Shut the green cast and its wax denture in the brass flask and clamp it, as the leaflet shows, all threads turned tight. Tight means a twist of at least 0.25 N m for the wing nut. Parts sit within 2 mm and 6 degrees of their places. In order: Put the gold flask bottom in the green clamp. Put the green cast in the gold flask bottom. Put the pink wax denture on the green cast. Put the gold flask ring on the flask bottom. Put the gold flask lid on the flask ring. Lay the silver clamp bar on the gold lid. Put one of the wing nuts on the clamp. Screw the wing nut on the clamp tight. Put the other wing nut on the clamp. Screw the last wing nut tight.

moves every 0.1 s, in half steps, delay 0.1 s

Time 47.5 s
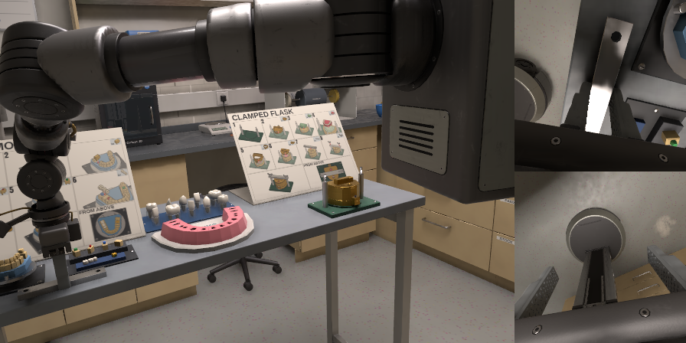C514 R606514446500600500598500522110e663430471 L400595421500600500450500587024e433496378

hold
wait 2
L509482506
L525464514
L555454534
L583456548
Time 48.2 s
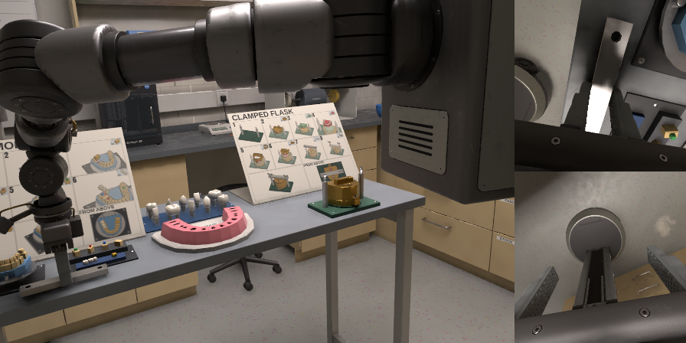C514 R605514446500600500598500522110e663431471 L403591423500600500450499587024e433495376

Re500502500 L599460559e501482514
L603464561e502482523
L603466561e502484533
L601466559e508486544
L601466559e508480554
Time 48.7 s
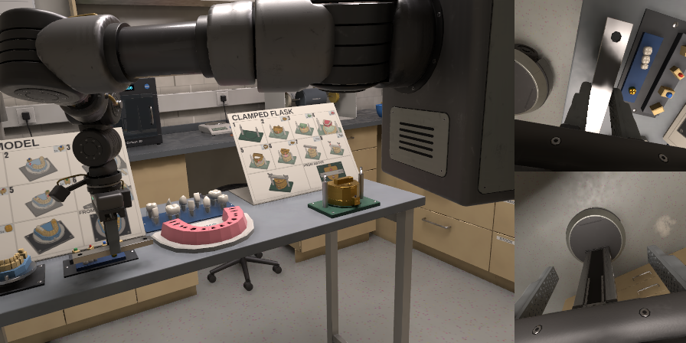C514 R606514446500600500598500522110e664431470 L427583437499600500450499587024e433491382

L601466559499502498500
L603466561
L603470561e520474577
L603470561e525470581
L603470561e530468585
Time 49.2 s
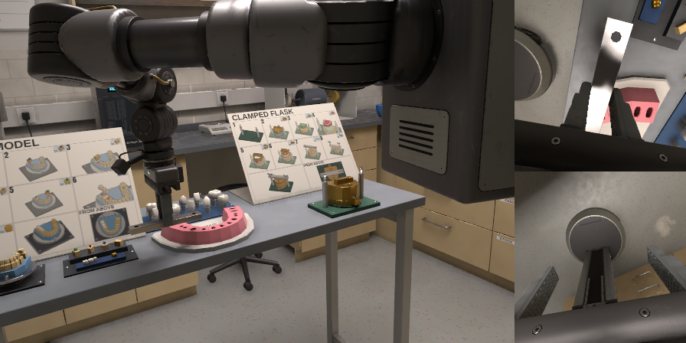C514 R606514446500600500598500522110e663431471 L451575451500600500451500587024e437485399

L604472560e538464589
L603474561502502499500e543464588
L601476559e549470586
L604478562e556476588
L603480561
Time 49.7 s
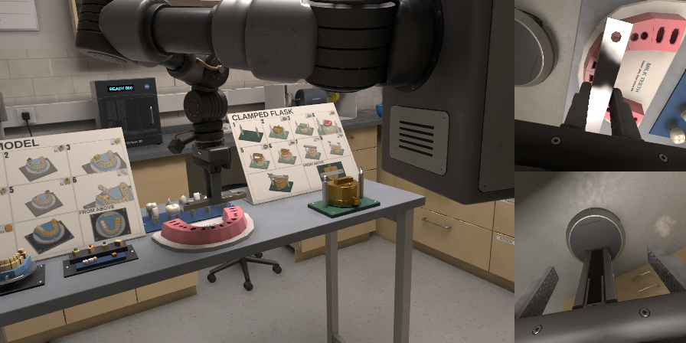C514 R606514446500600500598500522110e663431470 L477569466500600500451500587024e448478420

L604482562
L604486560500502500500e576480586
L604486560e584472582
L603486561e586476576
L604488562e588490572
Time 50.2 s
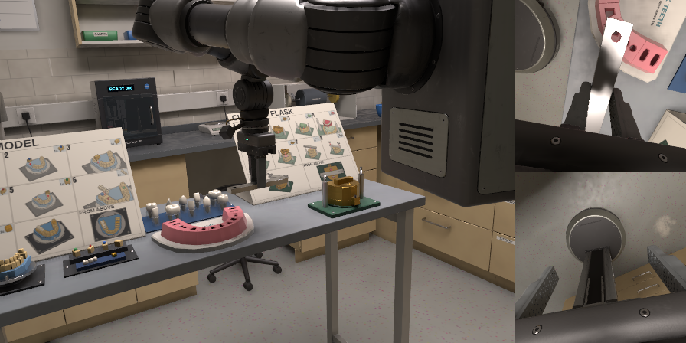C514 R606514446500600500598500522110e663431470 L500566479500600500452500588024e463474437

L604492560e593500568
L603494561e597502563
L603494561e599504556
L604494560e603504551
L604494560e609506546
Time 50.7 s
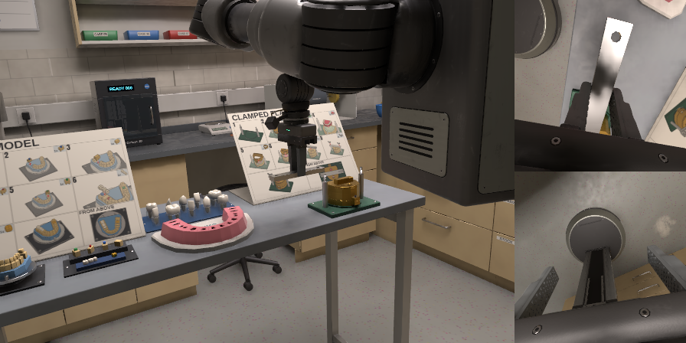C514 R606514446500600500598500522110e663431470 L525565495500600500452500588024e487473453

L605494561e618508542
L603494561501502502500e618508532
L596496556e618512524
L572506544e595520517
L545518527502500499500e560524510
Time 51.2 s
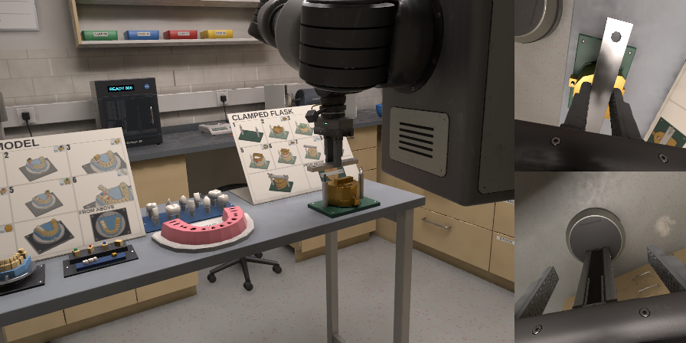C514 R606514446500600500598500522110e663431470 L551564509500600500453500588024e516475463

L517516512e525512504
L502506503e506504501
hold
hold
hold
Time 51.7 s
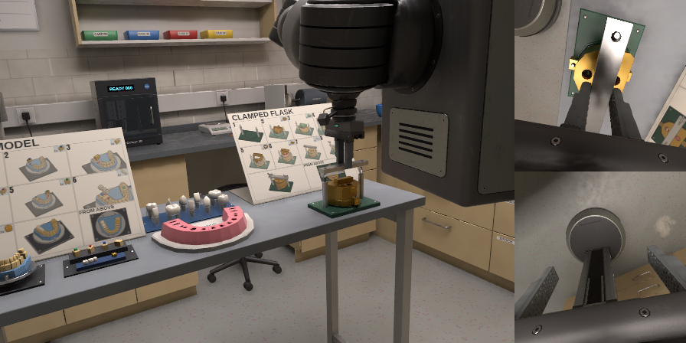C514 R606514446500600500598500522110e664431470 L556567513500600500453500588024e523479464

L498506501
L497514502498502501500
L497522502
L498522501
L502524499
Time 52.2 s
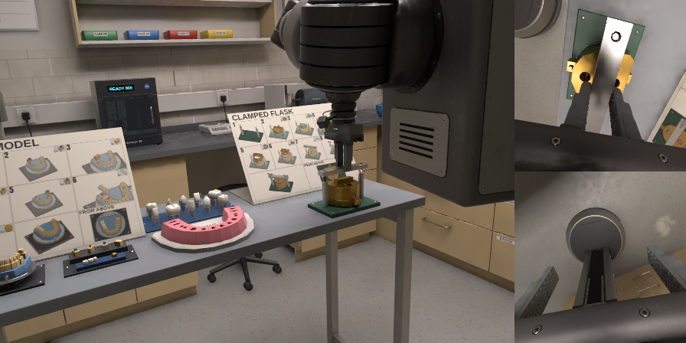C514 R606514446500600500598500522110e664431470 L556570513500600499453500588024e525482464

L502522499500500500512
hold
hold
hold
hold
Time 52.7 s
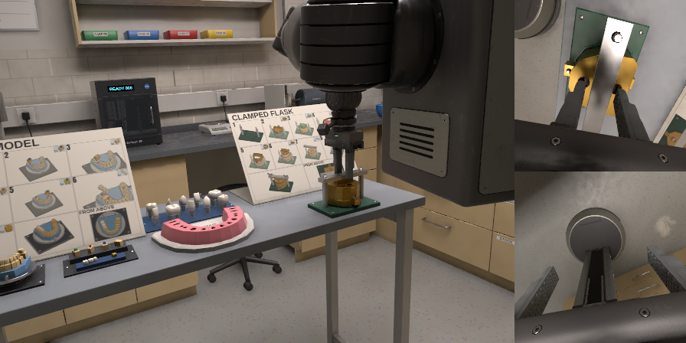C514 R606514446500600500598500522110e664431470 L556574513500600499453500589036e525484465

hold
hold
L495476496
L486456491500500500494
L454456475
L422474456
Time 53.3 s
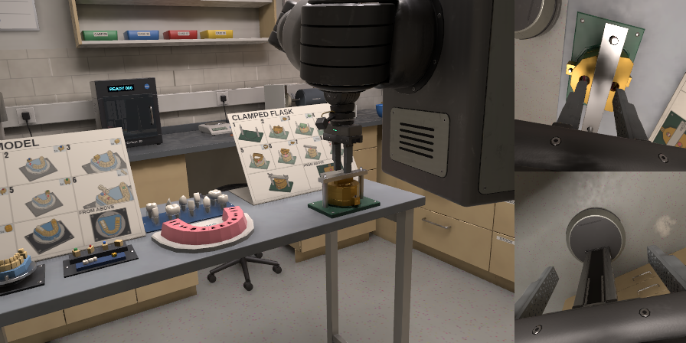C514 R606514446500600500598500522110e664431470 L553568511499600500454500589030e519479464

L401484447e381470474
L401488447
L417488455500498500500
L439492465
L468494481
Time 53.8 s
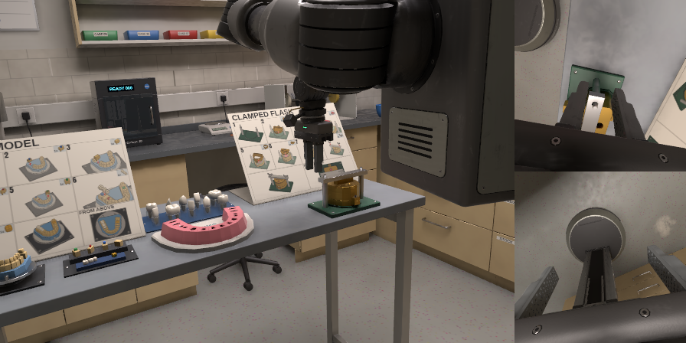C514 R605514446500600500598500522110e664431470 L533565501500600500453500588030e497474458

hold
hold
hold
hold
B504500499
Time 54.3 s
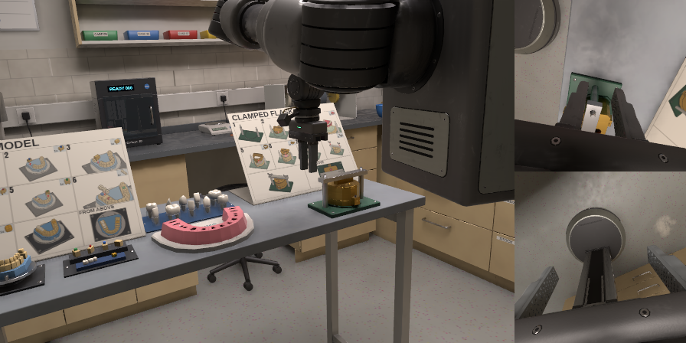C514 R606514446500600500598500522110e664431470 L530564499500600500453500588030e493474456

B514500498
B528500497
B542500500
B553501501
B559501500
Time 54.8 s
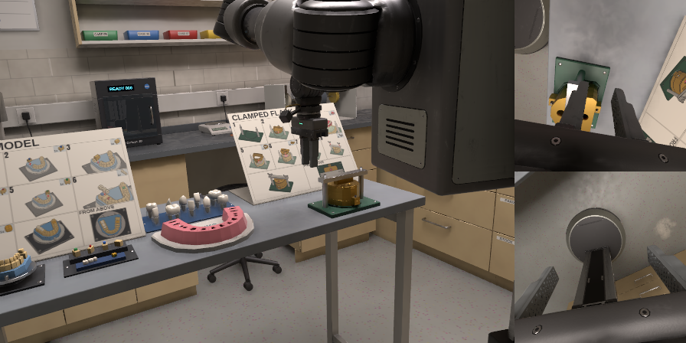C514 R606514461500600500598500519110e664431484 L532564517499600500456500590030e492473475

B560501497
B556501495
B548501496
B537502497
B522502499
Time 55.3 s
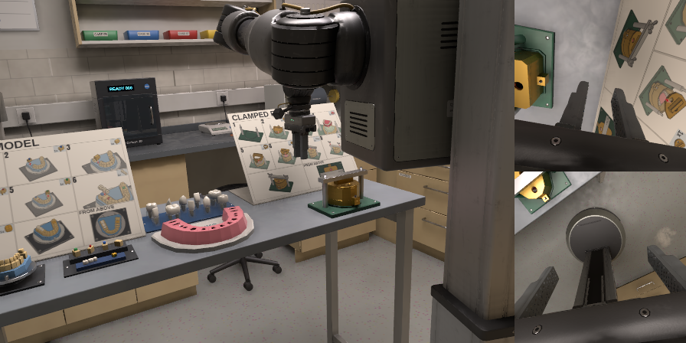C514 R602514487500600500599500517110e661431505 L529565544500600500457500590030e490474500

hold
hold
hold
hold
hold
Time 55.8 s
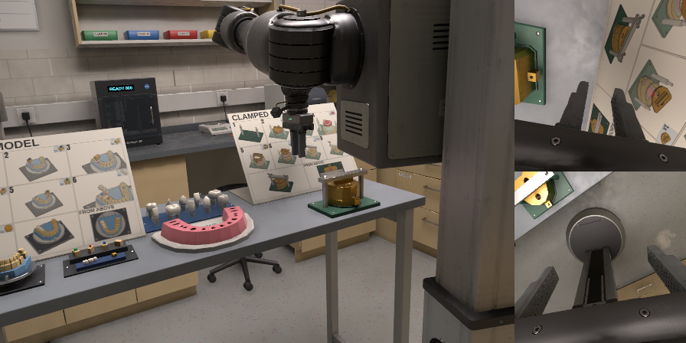C514 R601513489500600500599500517110e660431511 L528564546500600500457500590030e489474505

hold
hold
hold
hold
hold
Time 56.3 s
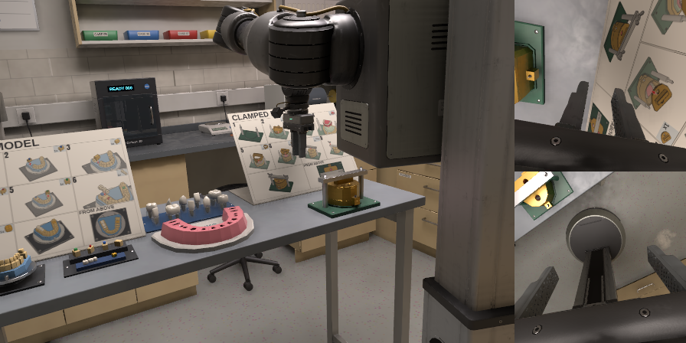C514 R601514489500600500599500517110e660431511 L529564546500600500457500590030e489474506

hold
L490500480 B500500500
L477498452
L462496421
L451494404
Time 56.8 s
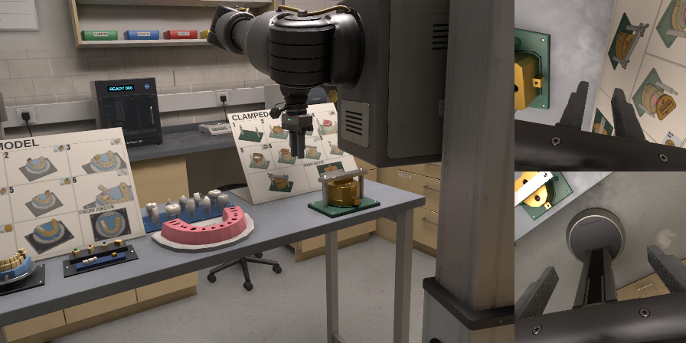C514 R602514490500600500599500517110e660431511 L526564541499600500457500590030e485473504

L438496399
L425496409e409490441
L407496432e411490434
L395494459
L386496490
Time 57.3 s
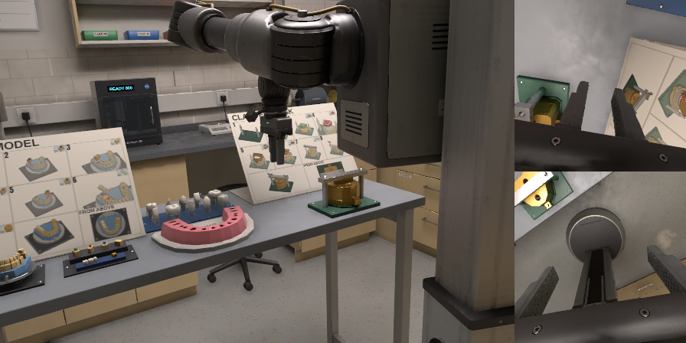C514 R602514489500600500599500517110e660431511 L505563520500600501457499590030e459471488

L384496519
L387496546
L393498560
L399498568e500498500
L400498567
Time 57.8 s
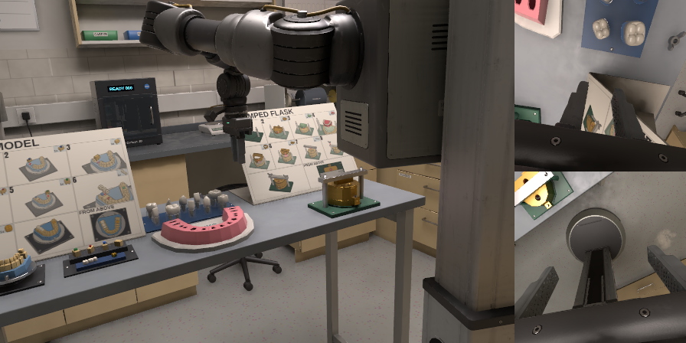C514 R601514489500600500599500517110e660431511 L478562530500600499457501591030e451473480

L400502570501498502500
L403516567
L411542561
L423566554
L447590539
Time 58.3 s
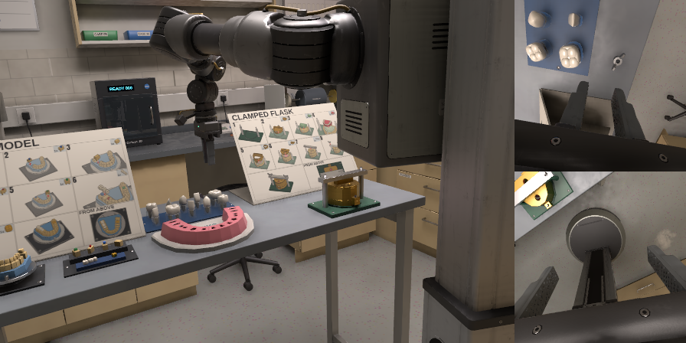C514 R601514489500600500599500517110e660431511 L455569545500600499457501590030e457479488

L469602525
L487590510
L497566502
L501534502
hold
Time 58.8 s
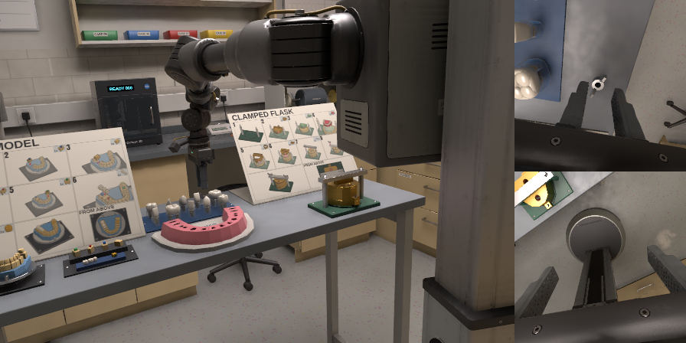C514 R601514489500600500599500517110e660431511 L451587548500600499457500590030e461491492

hold
L503500500
hold
L503508500500498500500
L508520501500492500500
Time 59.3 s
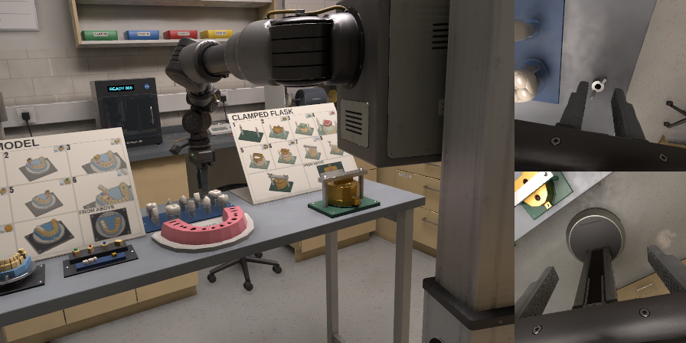C514 R602514489500600500599500517110e660431511 L451588549500600500457500590030e461493492

L510530500500492500500
L507536500
L502532499500498500470
L500520500
hold
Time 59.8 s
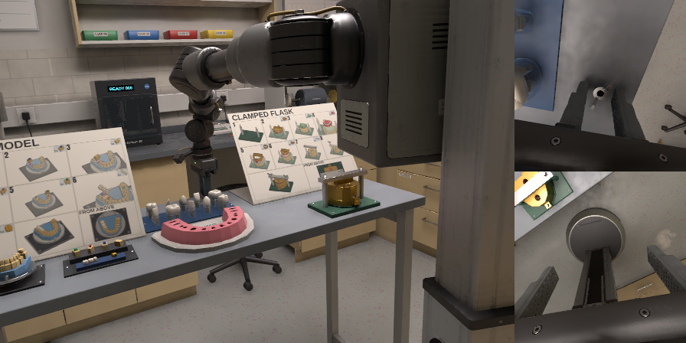C514 R601514489500600500599500517110e660431511 L452595549500600500453500588024e462498494

hold
hold
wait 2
L500474497500504500500
L504446492500512500500
L513424470500540500500
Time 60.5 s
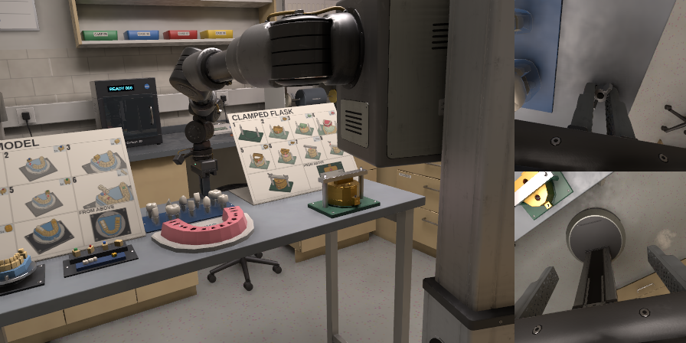C514 R601514490500600500599500517110e660431511 L453592549499600500454500589015e461495492

L524424445499570498500
L533436431499590498500e438440437
L542452426499598498500e450458443
L565468434499598498500
L590472443497594500500
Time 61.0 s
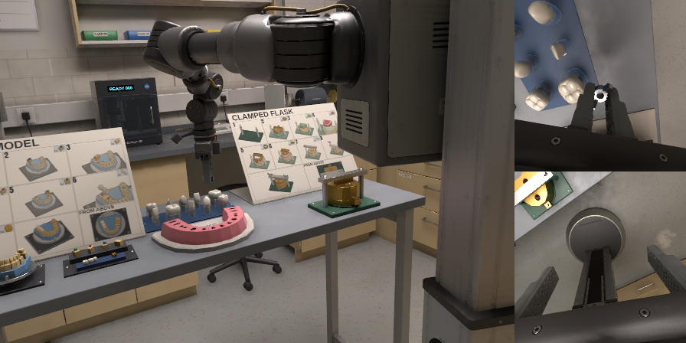C514 R601514489500600500599500517110e660431511 L460577535500600501517499599015e448481479

L611474458498580501500
L621478468498570501500
L625482477499558498500e539474536
L624484483499552498500
L624486485499546498500
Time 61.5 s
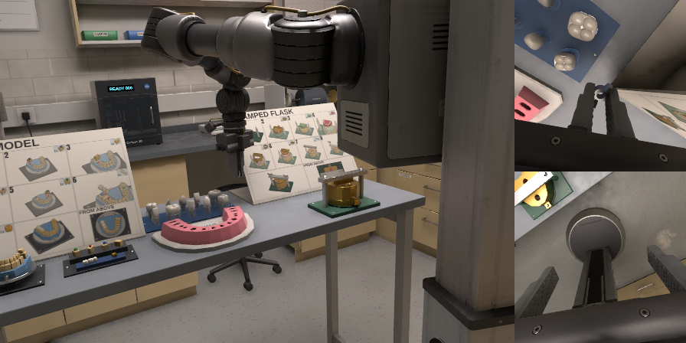C514 R602514489500600500599500517110e660431511 L487572526499600501571500571015e454474484

L623490488499542498500
L624490493499540498500
L625488494499536498500
L624488495500536500500e593484555
L624488495500534500500
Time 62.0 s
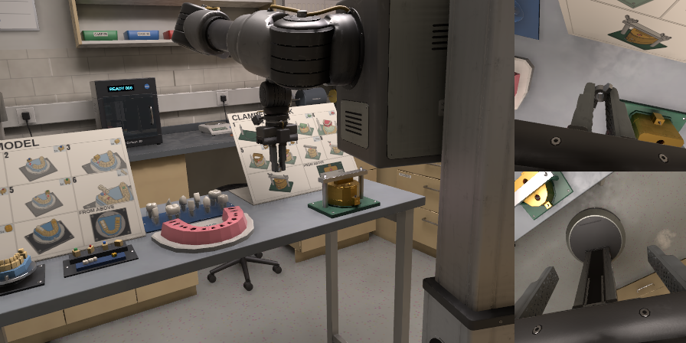C514 R601514489500600500599500517110e660431511 L518569523500600500591500542015e473472498

L624488495500536500500
L625490494499536498500
L625490494499536498500
L624488495500534500500
L622488497500534500500e611488522
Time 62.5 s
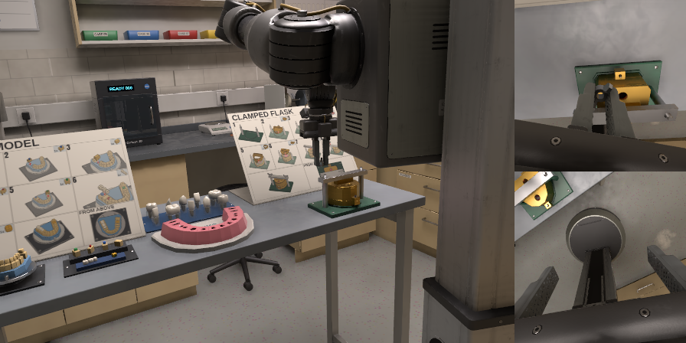C514 R602514489500600500599500517110e660431511 L545566522500600500599500515015e493470506

L616490496502534499500e608488514
L586504496502524499500
L555516497500516500500
L523516500
hold
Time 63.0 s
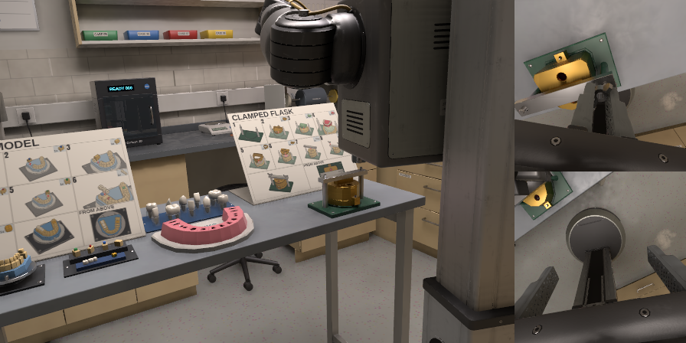C514 R602514489500600500599500517110e660431511 L570566521499600500600501492015e516470510

hold
hold
hold
L502504499
L502510499502500499500
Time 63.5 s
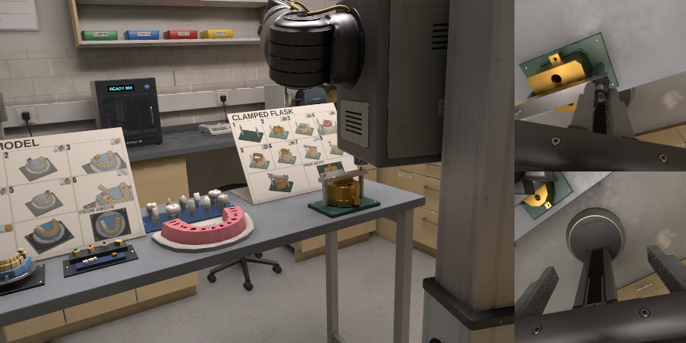C514 R602514489500600500599500517110e660431511 L570567521499600500600501491015e517470510

L500514497
L499514498500508500500
L500508500500546500500
L502504499499590498500
L502502499499618498500
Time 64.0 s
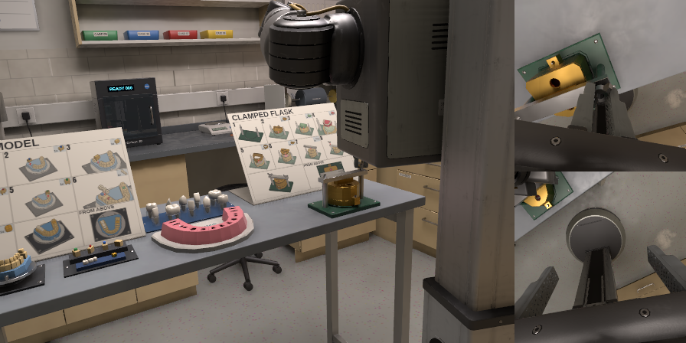C514 R601514489500600500599500517110e660431511 L570569521499600501598501481015e518471510

L502502499497622500500e512474493
L502502499498624501500
L502502499500616500500
L502502499500576500500
L502502499500534500500
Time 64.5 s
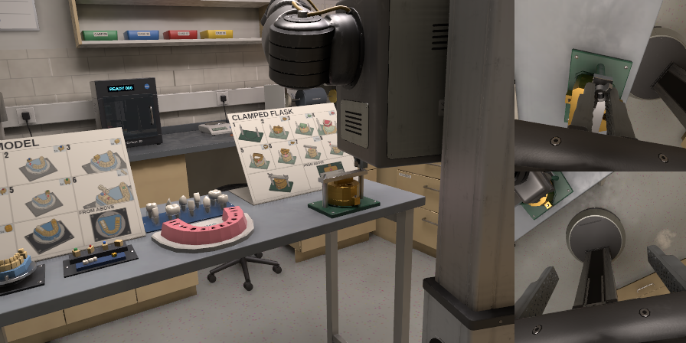C514 R601514489500600500599500517110e660431511 L570569521500600501537501407015e520466509

hold
hold
L502502499500500500531
L502500499
L502498499
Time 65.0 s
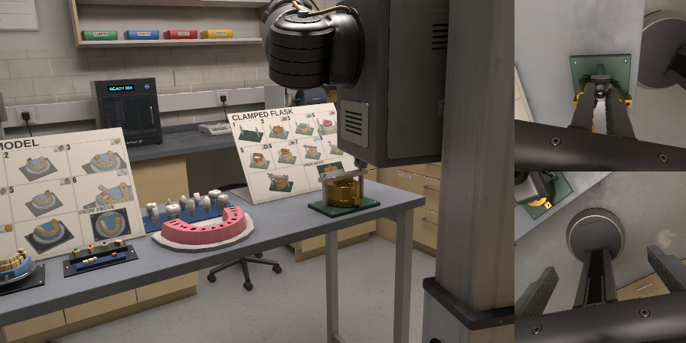C514 R601514489500600500599500517110e660431511 L570570521500600501522501402023e521465508

L498494501
L484496505500496500500
L467498509500494500500
L462500513500492500500
L469500515500492500500
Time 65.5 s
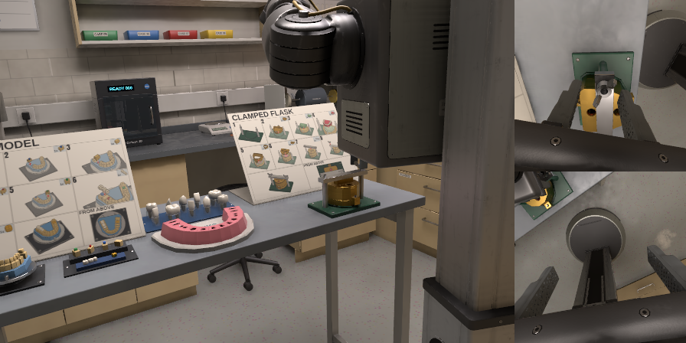C514 R602514489500600500599500517110e660431511 L567569522500600501525501403046e516464508

L477500527500492500500
L485500536500492500500
L495500536500492500500
L505500531500492500500
L532500526500492500500
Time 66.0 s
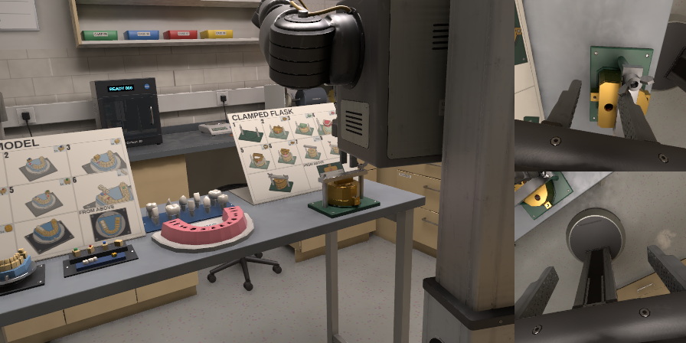C514 R602514489500600500599500517110e660431511 L563569529500600500531500405046e515466509

L552500523500492500500
L554500512500492500500e551506502
L540500497500492500500e534500499
L525500477501492502500
L517500462502492499500
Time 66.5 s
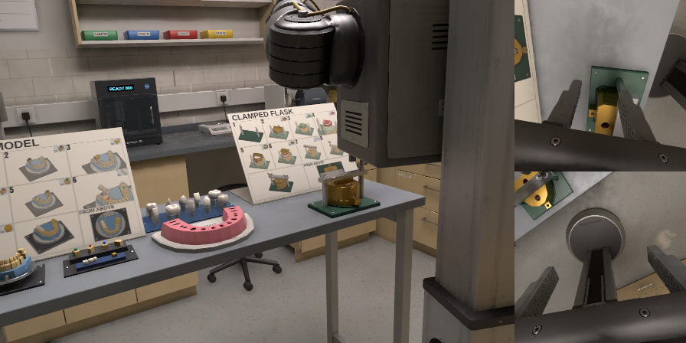C514 R602514490500600500599500517110e660431511 L572569532500600500537500407046e524467509

L507500460502492499500
L494500465499492498500
L469500468500492500500
L447500469500492500500
L444500479500492500500
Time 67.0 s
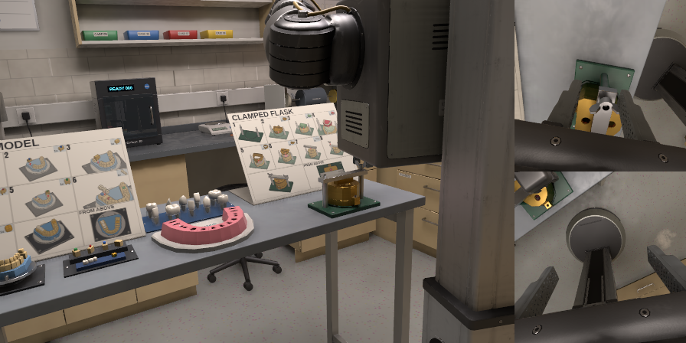C514 R602514490500600500599500517110e660431511 L570569524500600501544501410046e518466509

L455500493498492501500
L468500517498492501500
L477500532498492501500
L487500537500494500500
L499500533500492500500
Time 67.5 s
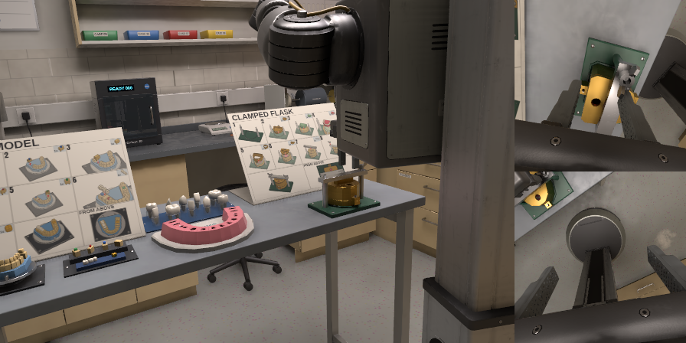C514 R602514489500600500599500517110e660431511 L561569525500600500550500413046e512467509

L522500533500492500500
L546500535500492500500
L550500523502492499500
L542500506503492500500
L530500483503492500500
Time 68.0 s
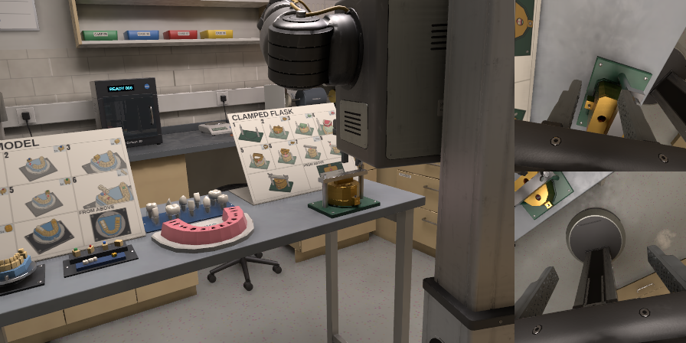C514 R602514489500600500599500517110e660431511 L568569532500600500555500417046e520469510

L526500468500492500500
L515500464499492498500
L503500463499492498500
L477500460500492500500
L456500458500492500500e455490496
